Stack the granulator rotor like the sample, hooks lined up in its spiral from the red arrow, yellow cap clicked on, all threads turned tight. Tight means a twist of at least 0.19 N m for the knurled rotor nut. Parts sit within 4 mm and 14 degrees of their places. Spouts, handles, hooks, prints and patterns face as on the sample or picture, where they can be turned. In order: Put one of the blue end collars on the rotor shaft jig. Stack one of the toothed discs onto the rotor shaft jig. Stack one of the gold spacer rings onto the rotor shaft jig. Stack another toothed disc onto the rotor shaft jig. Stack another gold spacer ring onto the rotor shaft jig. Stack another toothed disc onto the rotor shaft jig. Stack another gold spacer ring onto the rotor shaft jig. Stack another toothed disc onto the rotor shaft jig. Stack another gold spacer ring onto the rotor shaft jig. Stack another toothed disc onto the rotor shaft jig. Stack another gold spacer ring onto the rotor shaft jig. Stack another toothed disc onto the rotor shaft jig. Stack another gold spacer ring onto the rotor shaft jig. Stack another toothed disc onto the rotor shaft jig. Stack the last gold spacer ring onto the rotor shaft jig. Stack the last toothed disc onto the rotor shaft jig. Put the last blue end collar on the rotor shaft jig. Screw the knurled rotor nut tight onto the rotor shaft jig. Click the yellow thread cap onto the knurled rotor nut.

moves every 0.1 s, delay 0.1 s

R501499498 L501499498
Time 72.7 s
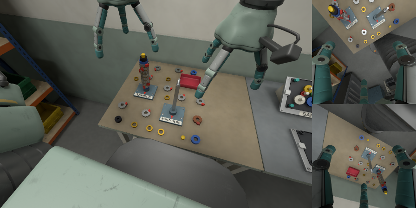C553 R540550314500600500405500532142t500418647i571541647m429541647e601518291 L480541339500600500594499467142t500582647i571459647m429459647e414502325 E519553

hold
R500499498500499501500
R500500498500498501500
R500501498500496502500
R499501498499494503500e505503498
R499501498499493505500
R498502498499491506500e508503496
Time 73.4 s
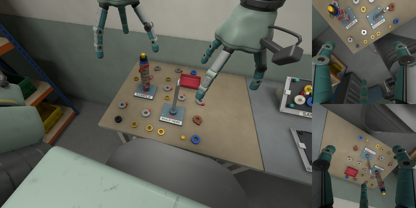C553 R539551313497600499404498527142t500418647i571541647m429541647e602519291 L480541339500600500594499467142t500582647i571459647m429459647e414502325 E519553

R497503497499490508500e510505495
R496503496499488509500
R495503495499487511500e511509495
R494502495500486512500e512508494 L500498499
R492501494500485514500e513507492
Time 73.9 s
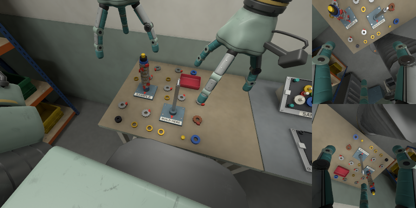C553 R537553312484599496402485510142t500418647i571541647m429541647e606521289 L480541339500600500594499467142t500582647i571459647m429459647e414502325 E519553

R490500493500484516500e514509492
R488499492500484518500e515510491
R487496492501485521500e516511490
R486494491502486523500e517513489
R485490491503486525500e518514488
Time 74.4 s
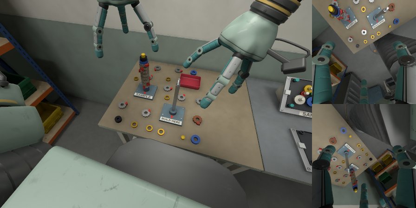C553 R532552310461591490409460487142t500418647i571541647m429541647e613525285 L480541339501600500594499467142t500582647i571459647m429459647e414501325 E519553

R484486492504487527500e517514488
R484482493504489528500e517514487
R485478494505492530500e518515485
R486473496506495532500e518516484
R489468500507498533500e518516483
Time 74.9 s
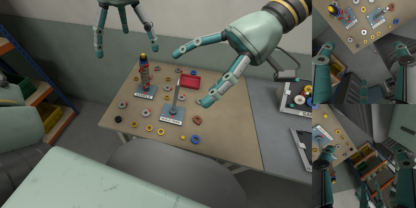C553 R524545307429569485437428470142t500418647i571541647m429541647e621531279 L480541339500600500594499467142t500582647i571459647m429459647e414501325 E519553

R493463504507501534500e518517482
R498460509507505534500e518515480
R504458515507509534500e517516480
R510457521507513533500e517516479
R518458527507518532500e516519479
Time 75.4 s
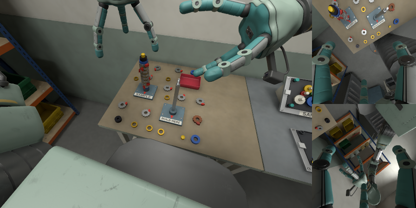C553 R521527311404526496477410463142t500418647i571541647m429541647e628537270 L480541339500600500594499467142t500582647i571459647m429459647e414501325 E519553

R527461532506522530500e516516476
R536466537504526528500e516516474
R544473542502529525500e515515474
R553480545500532522500e513514475
R560490546497535518500e512514475
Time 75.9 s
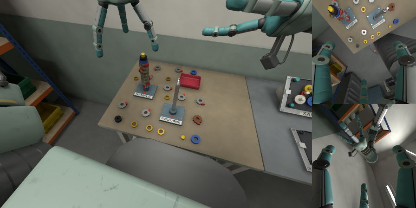C553 R535510328407483532503409459142t500418647i571541647m429541647e635542258 L480541339500600500594500467142t500582647i571459647m429459647e414501325 E519553

R566501545494536515500e511514475 Le501501502
R568509542491536512500
R566514537488533509500
R558515529485529508500e506505485
R548515523484524507500e503502490
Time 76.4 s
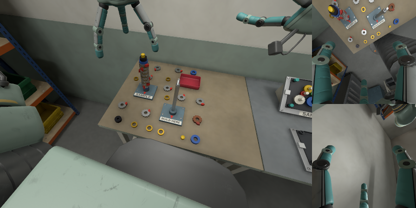C553 R565513349440474576502405469142t500418647i571541647m429541647e640547248 L480541339500600500594500467142t500582647i571459647m429459647e413502325 E519553

R537515518483520506500e500501498
R531515514482516505500e500499499
R528516509481514503500e500497499
R530518505481513502500e501498497
R533520500481512499500e502498493
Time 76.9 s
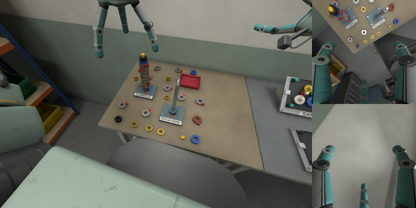C553 R583521357465494594504400495142t500418647i571541647m429541647e640546246 L480541339500600500594500467142t500582647i571459647m429459647e414502325 E519553

R537522495481512498500e502496491
R539523490480510496500e503497488
R539523485480509495500e503497487
R537522481481507494500e503497486
R532521478481504494500e503497486
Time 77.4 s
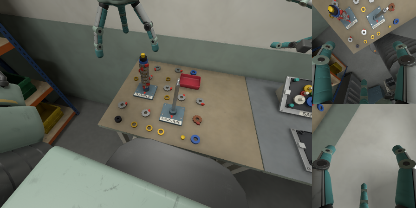C553 R600532354481523595500403524142t500418647i571541647m429541647e642545240 L480541339500600500594500467142t500582647i571459647m429459647e413501325 E519553

R528520475482502494500e503498485
R523518473483500495500e502497487
R518516472484498495500e502497487
R515513471485496496500e502498487
R511511471486495496500e501498491
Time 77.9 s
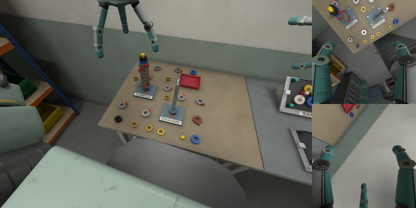C553 R612542343485548586493413548142t500418647i571541647m429541647e643544232 L480541340500600500594500467142t500582647i571459647m429459647e413502325 E519553

R509509472488494497500e501500491
R506508474489493497500
R505506475491493498500
R503504477492493498500
R502503479493494498500
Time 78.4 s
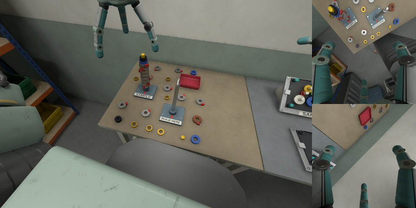C553 R615547331480563575484422561142t500418647i571541647m429541647e644543227 L480541340500600500594500467142t500582647i571459647m429459647e413502325 E519553

R501502481494494498500
R501501483495494498500
R500500486496495499500
R500499489497496499500
R499499491498497500500
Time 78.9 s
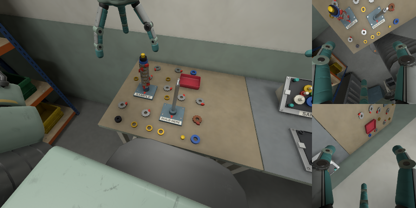C553 R616548323475569568476428565142t500418647i571541647m429541647e644543224 L480541340500600500594500467142t500582647i571459647m429459647e413502325 E519553

R499499494
R499499496499499500500
hold
hold
hold
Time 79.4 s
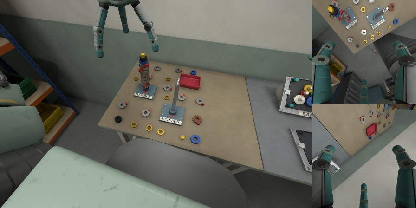C553 R616548321474571566474429566142t500418647i571541647m429541647e644542223 L480541340500600500594500467142t500582647i571459647m429459647e413502325 E519553

hold
hold
R498497499
R497496499
hold
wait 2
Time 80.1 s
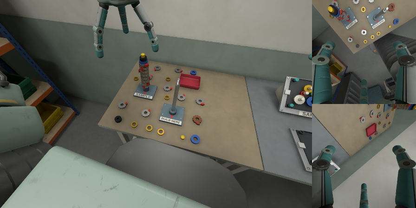C553 R616548321474571566475429566142t500418647i571541647m429541647e644542224 L480541340500600500594500467142t500582647i571459647m429459647e413502325 E519553

hold
L499500499
L500500498499500499500
L501501497498500498500
L503502495497499497500e499503501
L504503494496499495500e498503501
L506503493495498494500e498504502
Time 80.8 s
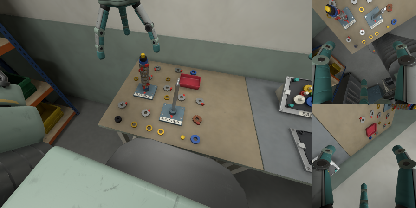C553 R616548321474571566475429566142t500418647i571541647m429541647e644542224 L481542338503600497595496468142t500582647i571459647m429459647e413502325 E519553

Re500503504 L507503492494498493500e497507503
L509504490493497492500e497509504
L511504488491497490500e496511504
L513503486489496489500e495511504
L515502484487495488500e495512504
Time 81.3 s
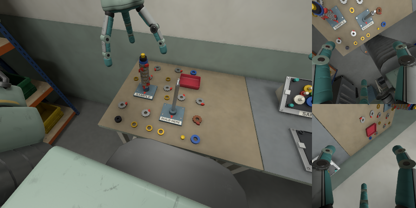C553 R616548321474571566475429566142t500418647i571541647m429541647e644543224 L486544334517597485594480473142t500582647i571459647m429459647e411506326 E519553

L517500483486493487500e494513504
L518497481484492486500e493515504
L519494481481490485500e492515503
L520490480479489484500e492515503
L521486481477487484500e491517503
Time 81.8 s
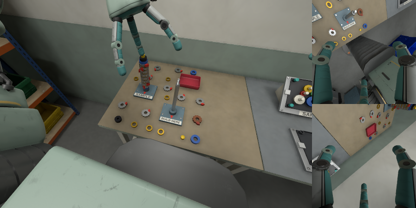C553 R616548321474571566475429566142t500418647i571541647m429541647e644543224 L496542326539585465590456494142t500582647i571459647m429459647e407512328 E519553

L522481482475486484500e491518503
L521477485472484484500e490519502
L521471488469483484500e489519501
L519466492466481485500e489520501
L517462498463480485500e489520500
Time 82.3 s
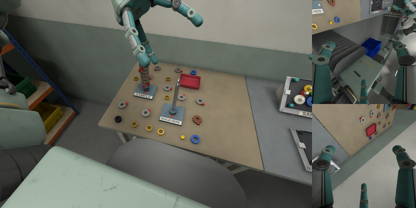C553 R616548321474571566475429566142t500418647i571541647m429541647e644543224 L507531319567553448573443537142t500582647i571459647m429459647e403519328 E519553

L514460506460480486500e488520499
L511458514457479487500
L508458523454479488500
R499499499 L504460531452478490500
L499464540450479491500
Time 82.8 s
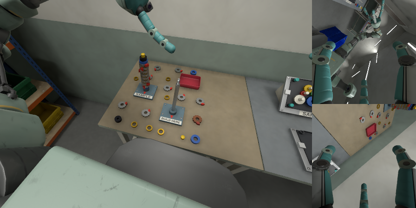C553 R616548321474571566475429566142t500418647i571541647m429541647e644543224 L513512327589505455544474586142t500582647i571459647m429459647e397528327 E519553

L495470548448479492500
L490478555446479492500
L486488560444480493500
L481499564443481493500
L478510565442482493500
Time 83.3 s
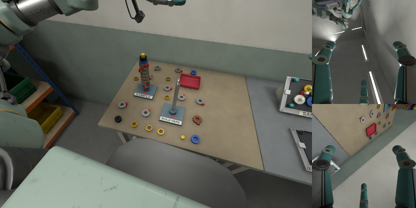C553 R616548321474571566474429566142t500418647i571541647m429541647e644543224 L509503352596473497517548586142t500582647i571459647m429459647e391536324 E519553

L475522564442482494500
L472531560443482495500
L470536553447482496500
L467535546454482497500e489508490
L466531539463482500500e490507491
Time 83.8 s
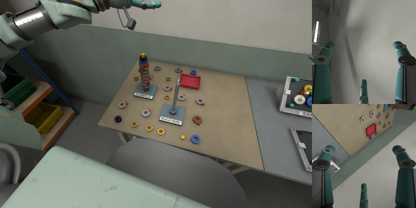C553 R616548321474571566474429566142t500418647i571541647m429541647e644543224 L496516380588482544507596525142t500582647i571459647m429459647e385541319 E519553

L466523531471483503500e493504493
L466516523479484507500e495500494
L467510515484487511500e494500494
L469506508488490513500e496497495
L472507501489493515500e497496496
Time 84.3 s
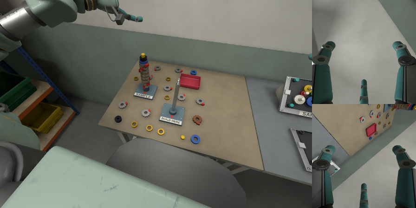C553 R616548321474571566474429566142t500418647i571541647m429541647e644543224 L481525391576509564494600492142t500582647i571459647m429459647e381543315 E519553

L475510495490496515500e497497496
L478513491489499515500e498500498
L480517489489501515500e499501499
L482520487488503515500e500500500
L484521486489504514500e500501500
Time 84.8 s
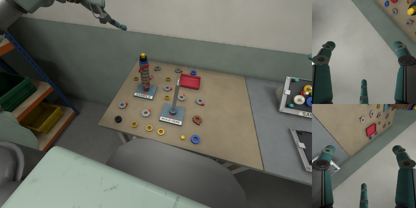C553 R616548321474571566474429566142t500418647i571541647m429541647e644543224 L471533388570537562472593476142t500582647i571459647m429459647e380542313 E519553

L486520485489504513500e501500501
L487519485490504512500e501503502
L488518484491505511500e502501502
L489516485492505510500e502503503
L489514485493505510500
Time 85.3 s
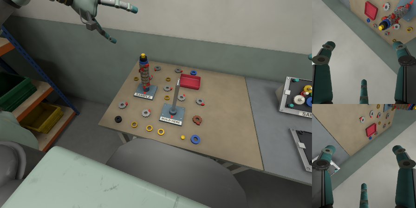C553 R616548321474571566474429566142t500418647i571541647m429541647e644543224 L465542381565557550454582466142t500582647i571459647m429459647e379543313 E519553

L491511486494505509500
L491509487494505508500
L492507489495505506500
L493505490496504505500e502504503
L495505492497504504500e502505503
